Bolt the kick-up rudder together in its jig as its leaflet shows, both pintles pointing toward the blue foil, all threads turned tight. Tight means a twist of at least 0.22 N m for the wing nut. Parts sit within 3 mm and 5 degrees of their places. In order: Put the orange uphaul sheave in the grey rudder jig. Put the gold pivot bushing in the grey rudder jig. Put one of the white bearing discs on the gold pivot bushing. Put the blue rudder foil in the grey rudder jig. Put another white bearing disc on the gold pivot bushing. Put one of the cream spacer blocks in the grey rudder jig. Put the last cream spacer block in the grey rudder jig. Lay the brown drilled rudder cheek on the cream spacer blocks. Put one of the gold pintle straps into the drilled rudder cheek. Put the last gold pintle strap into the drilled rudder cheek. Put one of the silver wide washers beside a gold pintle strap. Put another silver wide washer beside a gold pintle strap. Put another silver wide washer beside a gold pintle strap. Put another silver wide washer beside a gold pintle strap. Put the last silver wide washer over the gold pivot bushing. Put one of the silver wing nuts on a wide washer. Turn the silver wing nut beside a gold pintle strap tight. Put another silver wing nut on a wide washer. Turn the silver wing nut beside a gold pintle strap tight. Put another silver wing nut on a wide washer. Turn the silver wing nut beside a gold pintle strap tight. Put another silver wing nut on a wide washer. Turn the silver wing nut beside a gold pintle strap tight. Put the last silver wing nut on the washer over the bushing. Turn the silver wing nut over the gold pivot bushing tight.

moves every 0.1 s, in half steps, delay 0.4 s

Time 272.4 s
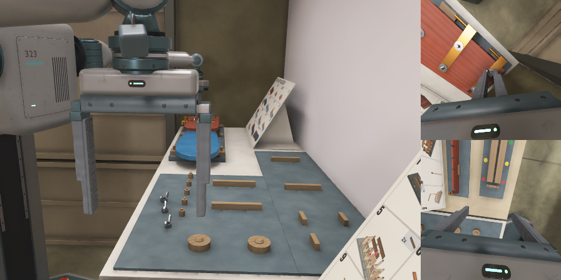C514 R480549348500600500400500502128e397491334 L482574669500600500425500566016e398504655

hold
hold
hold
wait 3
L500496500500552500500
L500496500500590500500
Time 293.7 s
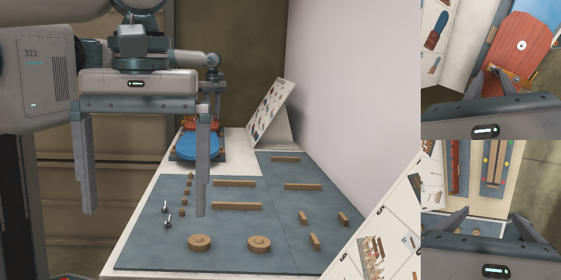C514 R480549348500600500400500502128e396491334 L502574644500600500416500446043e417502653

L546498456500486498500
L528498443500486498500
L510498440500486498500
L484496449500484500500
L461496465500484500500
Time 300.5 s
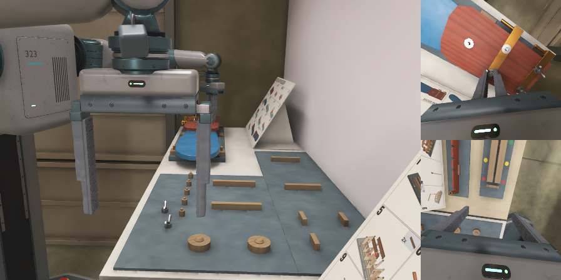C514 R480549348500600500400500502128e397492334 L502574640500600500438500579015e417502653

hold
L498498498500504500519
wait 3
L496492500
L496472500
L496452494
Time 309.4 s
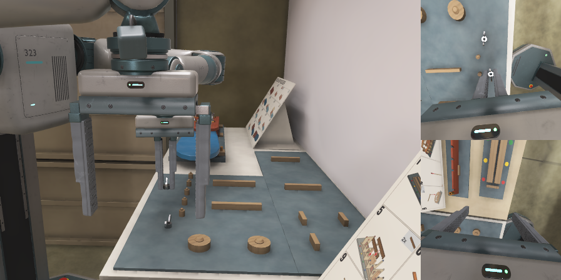C514 R480550348500600500400500502128e396491334 L475578440500600500400500491015e498509524

L506492656502476502500
L506492656502474500500
L506492656502474500500
L506492656502474500500
L506492656502476500500
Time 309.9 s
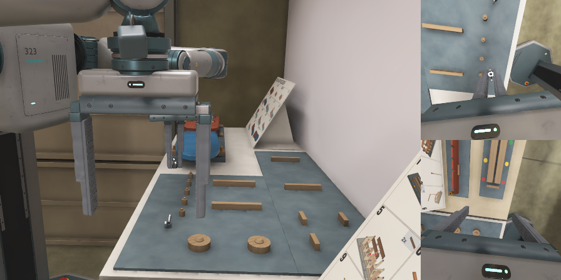C514 R480549348500600500400500502128e396490334 L477574467500600499403500476015e500507553

L506492656502476502500e438488664
L508490656502476500500
L508490656500476500500
L506488654500476500500
L506490654500476500500
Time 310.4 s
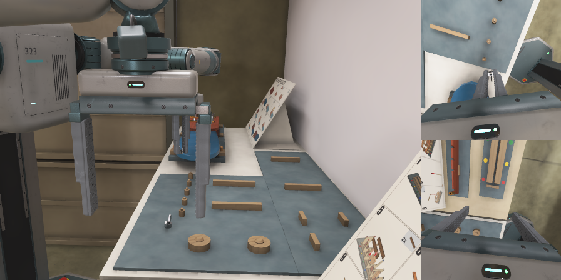C514 R480549348500600500400500502128e396490334 L479573499500600499409500459015e494506583

L506492654502474500500e383490638
L506492654502474500500
L506492654502476500500
L506492654502476500500
L506490654502476500500
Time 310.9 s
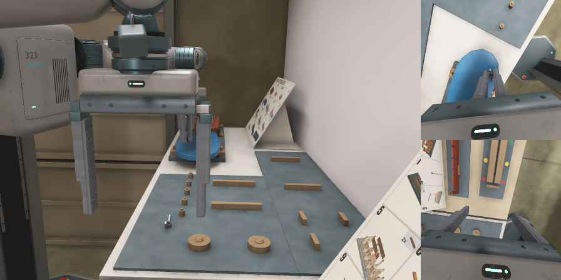C514 R480549348500600500400500502128e396492334 L481571529500600499416500445015e477505614

L506490654502476500500
L506490654502476500500
L506490654502476500500
L506490654502474500500
L506490654502474500500
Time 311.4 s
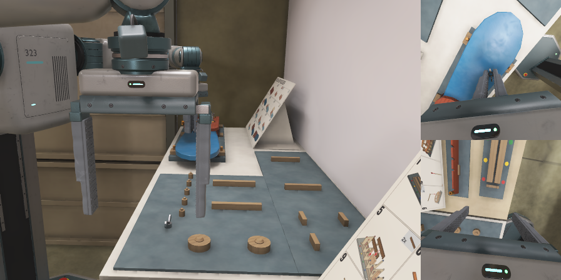C514 R480549348500600500400500502128e396491334 L482570558500600499427499432015e452503638

L506490654502474500500e395496534
L506490654502476498500e405500527
L507490652502476498500e417504521
L507490652502476498500
L507490652502476500500
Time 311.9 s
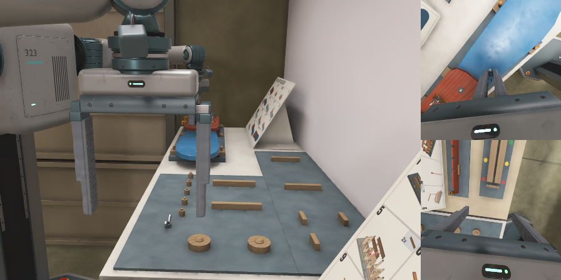C514 R480549348500600500400500502128e396491334 L484568584499600499437499422015e426502650

L507492648502476500500
L507492640502478500500
L504498616502480498500
L503504586502486498500e484504503
L502506552
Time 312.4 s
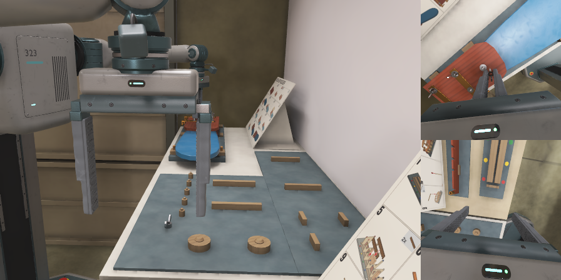C514 R480549348500600500400500502128e397491334 L486567613500600499451499413015e409502654

L501504526
hold
hold
hold
hold
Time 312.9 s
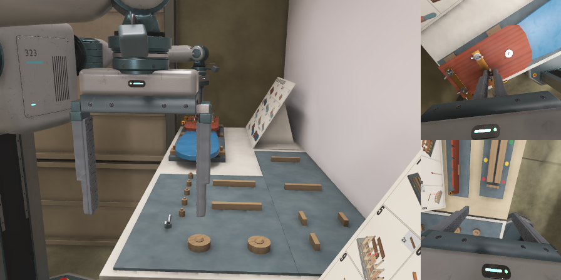C514 R480549348500600500400500502128e397491334 L487567638500600499463499407015e403502655

hold
hold
L498498496
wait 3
L498496498
hold
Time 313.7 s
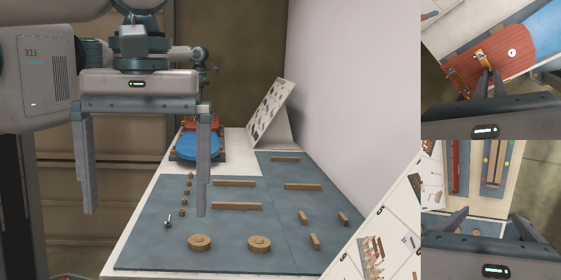C514 R480549348500600500400500502128e397491334 L487567639500600500463500407015e403502655

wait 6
L480500505
L466502511
L459508515
L466512513
L478518507
L490522504
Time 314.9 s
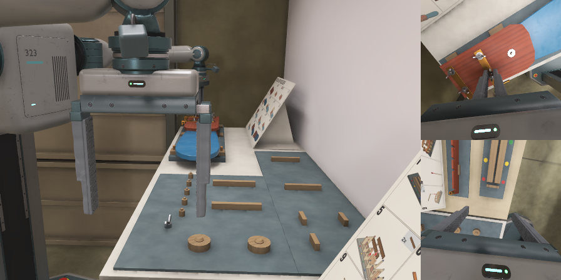C514 R480549348500600500400500502128e397491334 L487567638500600500463500407015e403502655

L496524500
L496522500
L498514500
L498506500500506500500
L496502498500544500500e504504500
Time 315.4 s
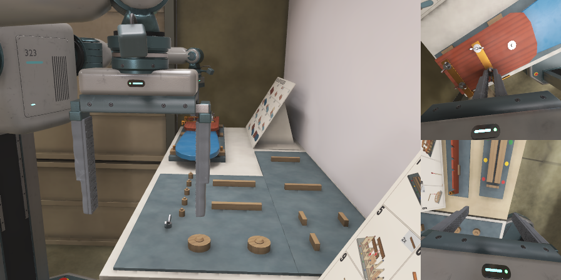C514 R480549348500600500400500502128e397491334 L482570641500600500463500407015e398501655

L496500498500588500500
L496500498500626500500
L496500498500646500500e506502500
L496500498500652500500
L496500500500648500500
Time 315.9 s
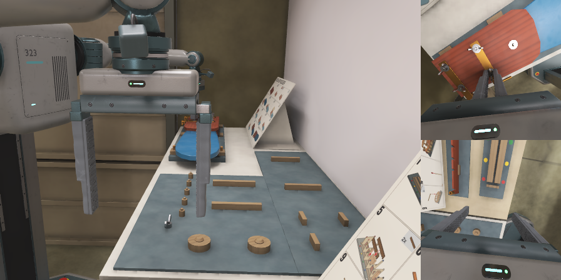C514 R480549348500600500400500502128e397491334 L482573641500600500462500408015e398501655

L496500500500610500500e506504500
L496500500500566500500
L496500500500530500500
hold
hold
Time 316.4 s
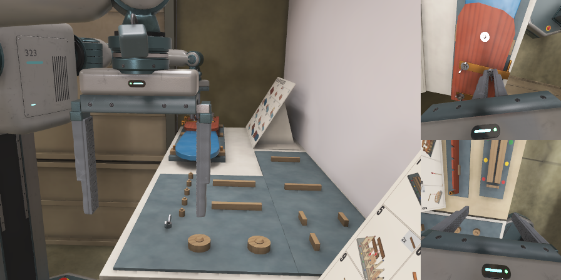C514 R480549348500600500400500502128e397491334 L482573641500600500404500473015e398501655

hold
L498500498500500500528
hold
hold
L498498500
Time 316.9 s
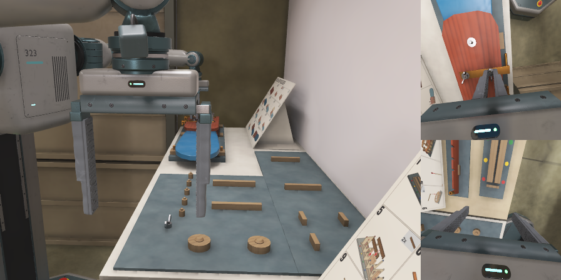C514 R480549348500600500400500502128e397491334 L482573641500600500400500502015e397502655

L494498496
L479496473500496500500
L462496451500492500500
L448496450500488500500
L443496468500486500500
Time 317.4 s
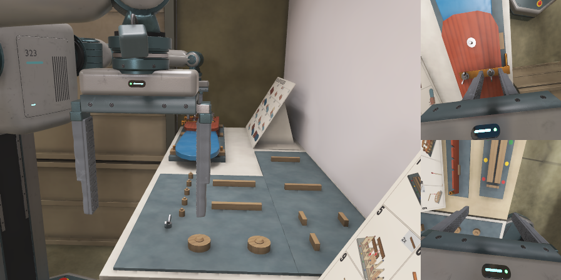C514 R480549348500600500400500502128e397491334 L482573641500600500400500502043e397502655

L446498500500486500500e452504500
L453498526500486502500
L466498549500486502500
L482498561500484502500
L504500562500484500500
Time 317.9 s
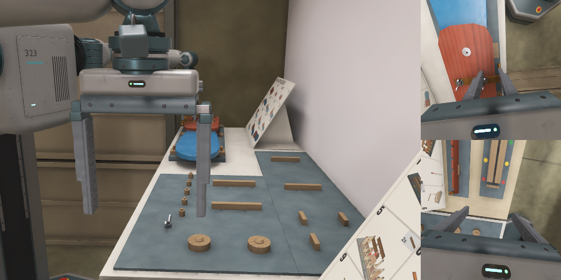C514 R480549348500600500400500502128e397491334 L475573634500600500400500496043e393501655

L522500555500484500500
L539500531500484500500
L548498508500484500500
L549498482502484500500
L544498458502486498500
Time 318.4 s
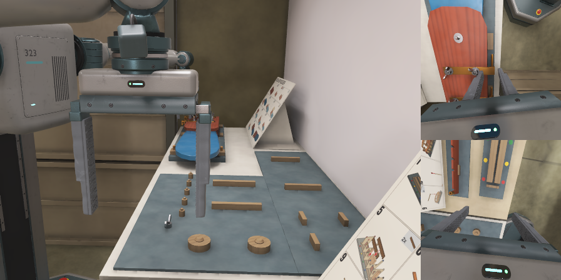C514 R480549348500600500400500502128e397491334 L470573643500600500401500486043e386501655

L530498441500486498500e542506500
L515498428500486498500e530506499
L494498432500486498500e510506500
L476498441500486500500e496502500
L457498466500486500500e472502501
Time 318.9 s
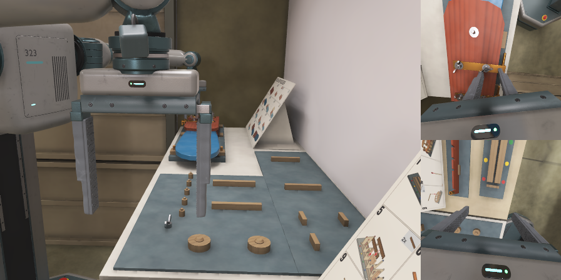C514 R480549349500600500400500502128e397491334 L479573643499600500403499476043e394501655

L448498490498486500500
L447498516498486500500
L451498538498484500500
L466498553500484500500
L484498561500484502500
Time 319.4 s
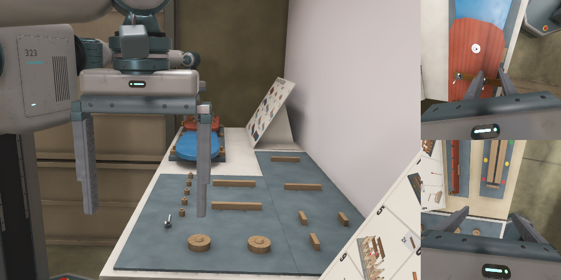C514 R480549348500600500400500502128e397491334 L477573632500600501405500467043e396502655

L506500556500484502500
L526500545500484500500
L543500522500486500500
L552498500502486500500e554508502
L553498474502484500500
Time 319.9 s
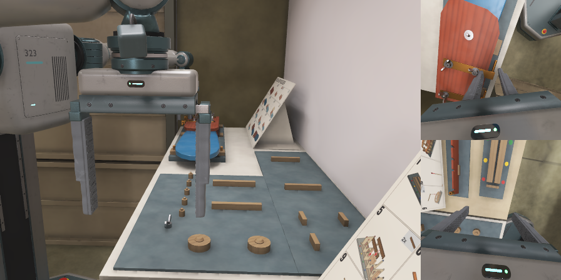C514 R480549348500600500400500502128e396491334 L470573640500600500409500458043e387501655

L548498452502484498500
L532498437500484498500
L514498432500486498500
L490498440500486500500
L470498455500486500500
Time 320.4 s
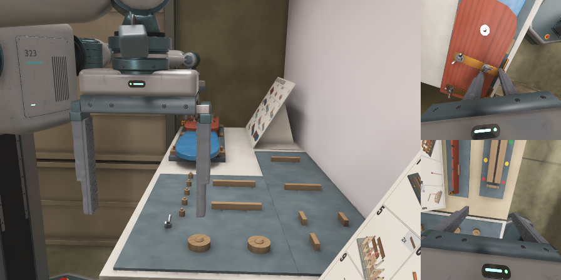C514 R480549348500600500400500502128e397491334 L478574642499600500414499449043e393502655

L453498478500486500500
L444498500500486500500e450502502
L443498524500486500500
L452500542500484500500
L470500553498484500500
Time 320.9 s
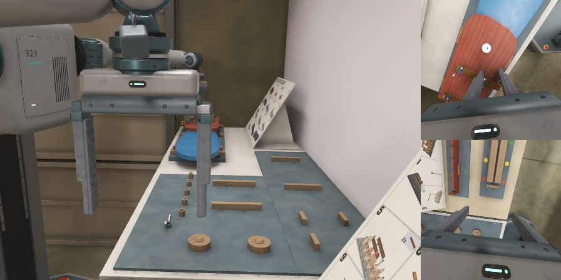C514 R480549348500600500400500502128e397491334 L479574631500600500419500441044e398501655

L488500558500484500500
L514498549500486500500
L535498535500486500500
L550498512500484500500
L558498492500484500500e564510502
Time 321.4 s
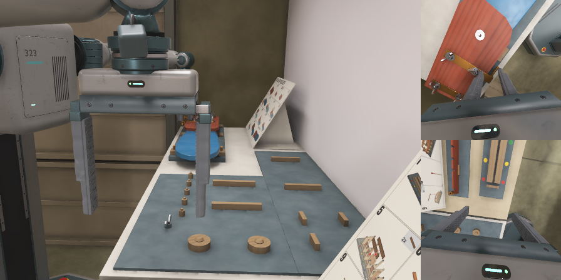C514 R480549348500600500400500502128e396491334 L471574635500600500425500434043e388501655

L557498468502484500500e568508498
L550500452502486500500
L534498441500486498500
L510500438500486498500
L484498449500486498500
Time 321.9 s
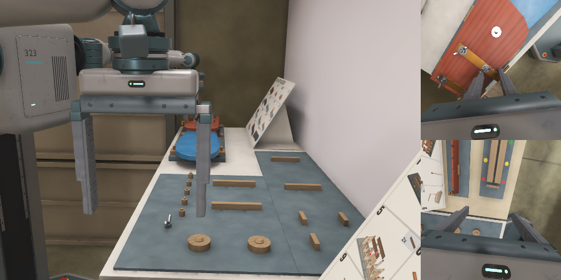C514 R480549348500600500400500502128e397491334 L478574641499600499432499426042e393501655

L461498465500486500500
L447498484500486500500
L438498506498484500500
L441498526498484500500e438504502
L452498542498484500500
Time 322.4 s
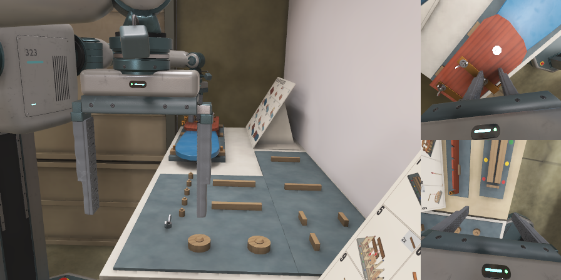C514 R480549348500600500400500502128e397491334 L482574631500600500440500420044e401502655

L472498551500484500500
L498498552500484500500
L525500541500486502500
L545500528500486502500
L558500508502486500500
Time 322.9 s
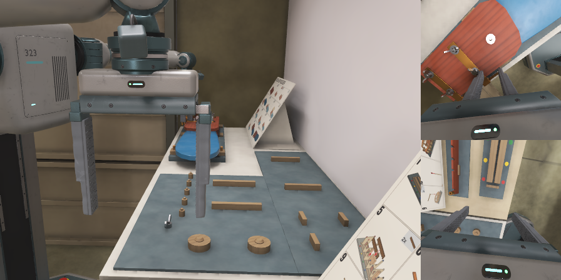C514 R480549348500600500400500502128e396491334 L473574633500600500448500415043e391502655

L562498494502486500500
L542498496502490498500
L518498507
L498498512
hold
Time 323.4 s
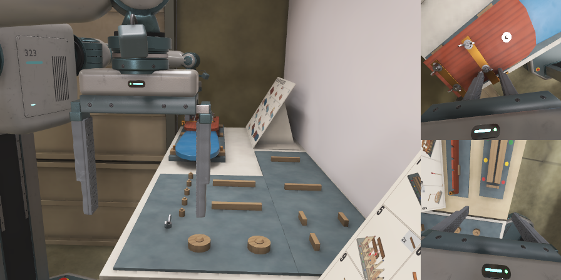C514 R480549348500600500400500502128e397491334 L478574640499600499456499410043e394501655

hold
L496498502500500500460
L498498500500500500460
L498498500500500500474
hold
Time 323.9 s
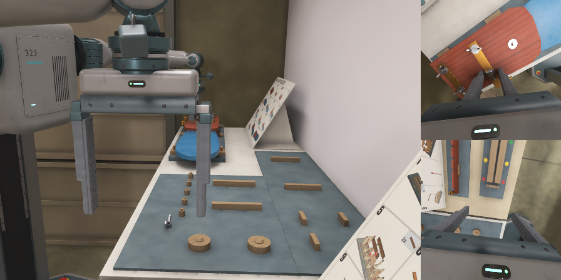C514 R480549348500600500400500502128e397491334 L482574640500600500459500409043e398501655

L498498498500506500500
L498498498500546500500e506504500
L498498498500590500500
L498498498500628500500e504504500
L498498498500646500500
L498498498500654502500e504506502
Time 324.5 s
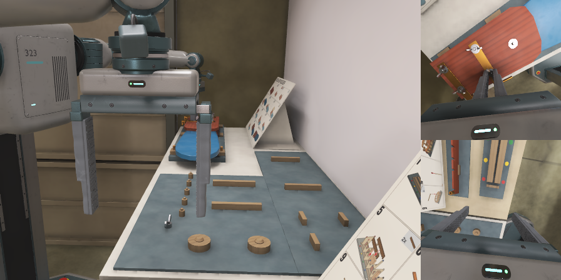C514 R480549348500600500400500502128e397491334 L482574641500600500459500409014e398501655

L498498498500658502500
L496498498500660502500
L496498498500652500500e504500500
L496498498500614500500
L496498498500570500500
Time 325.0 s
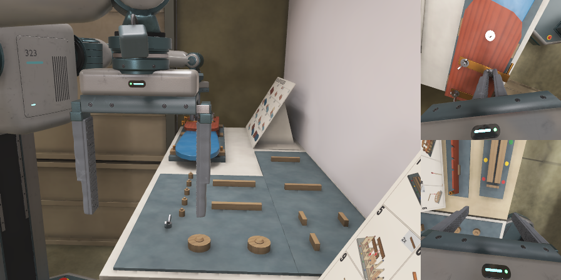C514 R480549348500600500400500502128e397491334 L482574641500600500408500460014e398501655

hold
hold
hold
hold
hold
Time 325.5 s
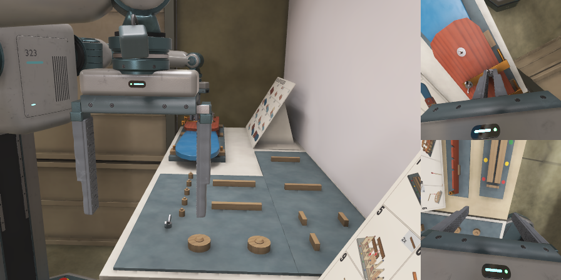C514 R480549348500600500400500502128e397491334 L482575641500600500409500542015e398502655

hold
hold
hold
hold
L496498498500550500500
L496498498500588500500e504502500
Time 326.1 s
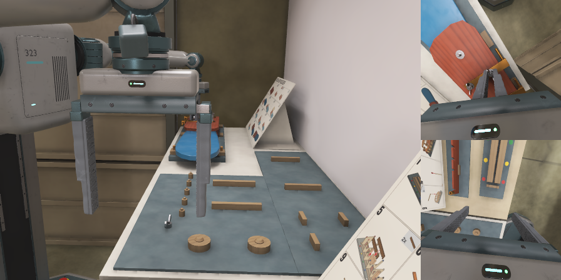C514 R480549348500600500400500502128e397491334 L482575641500600500412500547015e398502655

L496498500500590502500
L496498500500564502500
hold
hold
hold
hold
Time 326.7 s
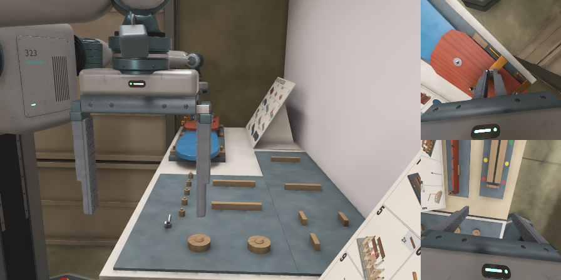C514 R480549348500600500400500502128e397491334 L482575641500600500424500565015e398502655

hold
hold
L498498498500504500500
hold
hold
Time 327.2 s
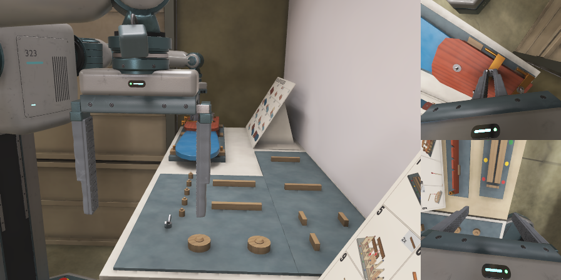C514 R480549348500600500400500502128e397491334 L482575641500600500438500578015e398502655

L498498500500550500500
L498498500500588500500
L496498500500590500500
L496498500500564500500
hold
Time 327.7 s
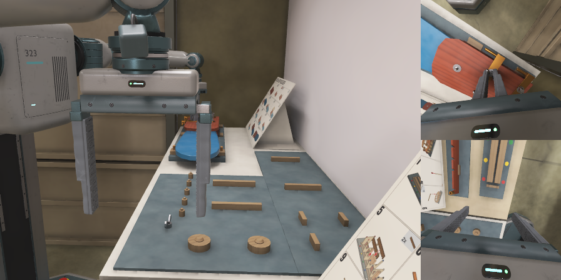C514 R480549348500600500400500502128e397491334 L482575641500600500438500579015e398502655

hold
hold
hold
L496498498502510500518
hold
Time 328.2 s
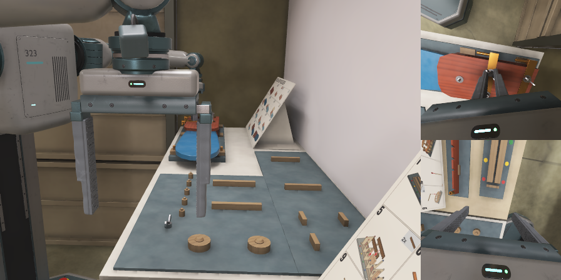C514 R480549348500600500400500502128e397491334 L482575641500600500471500596017e398501655

hold
hold
L500494500
L498474500e506508500
L498452496
L499434470500496500500
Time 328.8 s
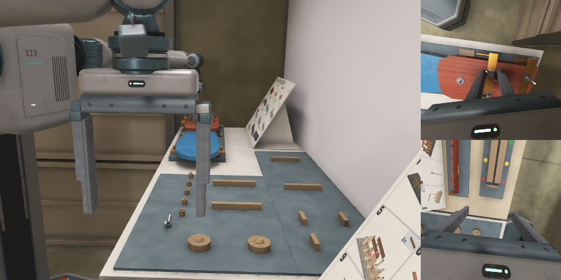C514 R480549348500600500400500502128e397491334 L481575641500600501475500597036e398501655

L496430438500492500494
L498446398500486500500
L497468370500480500500
L495490354500478500500e558504496
L496502346498476500500
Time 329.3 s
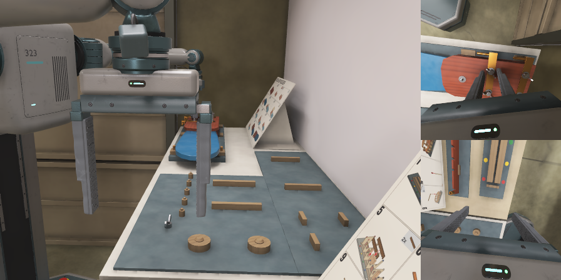C514 R480549348500600500400500502128e397491334 L482570640500600501476499597036e398501655

L494508344498476500500
L494510342498476502500
L494510342498476502500
L494510342498478500500
L496510342498478500500
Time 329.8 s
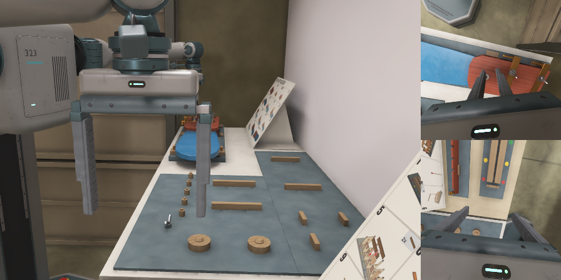C514 R480549348500600500400500502128e397491334 L481563617500600501465499594030e405501655

L494510342498476500500
L494510342498476500500
L494510342498476500500e651508429
L496510342498476500500e653504417
L496510342498476500500
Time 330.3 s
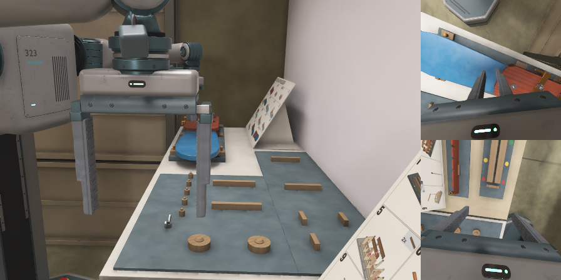C514 R480549348500600500400500502128e397491334 L481565590500600501452499588030e425502650

L496510342498476500500
L494510342498476500500
L494510342498476500500
L494510344498478500500e627508358
L494510344498478500500e618506346
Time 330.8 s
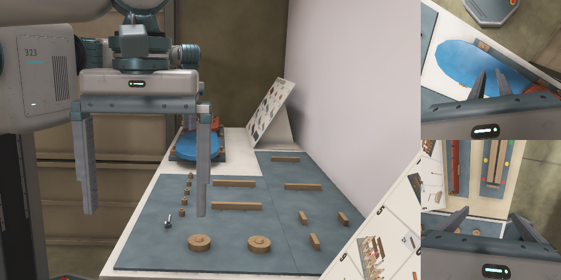C514 R480549348500600500400500502128e396491334 L481568557500600501438499578030e453503637

L494512344498478500500
L496512342498476500500
L496510342498476500500
L496510342498476500500
L494510344498476500500
